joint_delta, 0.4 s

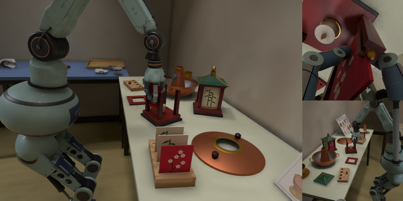R joints 13 21 115 8 33 131, 422 -90 107, 5 3 -100, -86 -50 -6, 1, tips 0 -11 146, 6 4 146, -6 4 146. Torso joints 247. Base. Camera 336 -851 411, 9 92 -37, 100 -7 5

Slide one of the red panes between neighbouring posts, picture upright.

R498530507507460494499t500506497i493496496m508495495 B500500500
